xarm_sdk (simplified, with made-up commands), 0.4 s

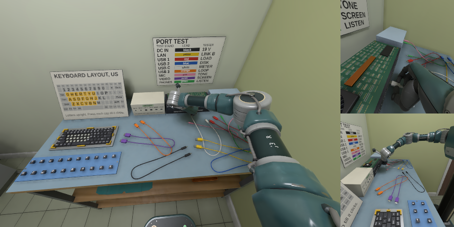R 674 -176 40, 40 -4 -91, -7 -100 1, 2, tips 18 34 106, 19 57 108, 7 45 63, -10 43 56, -21 41 51. Base. Head -4 45. Camera 135 -9 569, 70 -5 -71, -7 -100 0
arm.set_servo_cartesian([674.5, -176.3, 39.8, 179.2, -24.0, -3.7])
arm.set_gripper_position(15)
arm.move_thumb(17.9, 33.9, 106.2)
arm.move_index(19.0, 56.6, 107.8)
arm.move_middle(6.8, 44.6, 62.5)
arm.move_ring(-10.0, 43.3, 56.2)
arm.move_little(-21.5, 41.4, 51.0)
base.move(0.0, 0.0, 0.0)
head.move(-4.0, 45.0)

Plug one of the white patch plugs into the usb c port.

arm.set_servo_cartesian([677.0, -177.7, 40.3, 176.6, -24.3, -2.7])
arm.set_gripper_position(0)
arm.move_thumb(19.9, 48.9, 98.3)
arm.move_index(21.4, 40.7, 97.9)
arm.move_middle(6.8, 44.6, 62.4)
arm.move_ring(-10.1, 43.5, 55.9)
arm.move_little(-21.3, 41.2, 51.3)
